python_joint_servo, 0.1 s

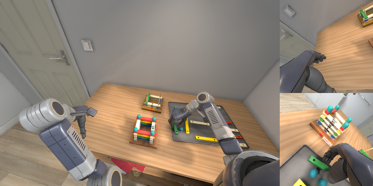R joints 68 47 -58 76 77 -98 -81, 444 -344 34, 0 0 -100, 23 97 0, 24, tips 15 28 124, 24 66 125, 6 66 125, -10 40 66, -21 39 59. L joints -39 45 36 120 -25 -115 -23, 456 143 203, 0 0 -100, -99 12 0, 96, tips 15 12 123, 21 -106 124, 4 -106 125, -13 -107 122, -28 -104 102. Torso joints 535. Base. Camera 116 -23 626, 75 -19 -64, -24 -97 0
right.servo_j([1.190, 0.825, -1.010, 1.322, 1.343, -1.717, -1.413])
right.gripper.move(0.024)
right.move_thumb(0.015, 0.028, 0.124)
right.move_index(0.024, 0.066, 0.125)
right.move_middle(0.006, 0.066, 0.125)
right.move_ring(-0.010, 0.040, 0.066)
right.move_little(-0.021, 0.039, 0.059)
left.servo_j([-0.686, 0.783, 0.633, 2.087, -0.438, -2.015, -0.405])
left.gripper.move(0.096)
left.move_thumb(0.015, 0.012, 0.123)
left.move_index(0.021, -0.106, 0.124)
left.move_middle(0.004, -0.106, 0.125)
left.move_ring(-0.013, -0.107, 0.122)
left.move_little(-0.028, -0.104, 0.102)
torso.move(0.535)
base.move(0.000, 0.000, 0.000)

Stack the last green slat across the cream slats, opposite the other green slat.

right.servo_j([1.192, 0.816, -1.014, 1.309, 1.334, -1.709, -1.432])
right.gripper.move(0.023)
right.move_thumb(0.015, 0.027, 0.124)
right.move_little(-0.022, 0.039, 0.059)
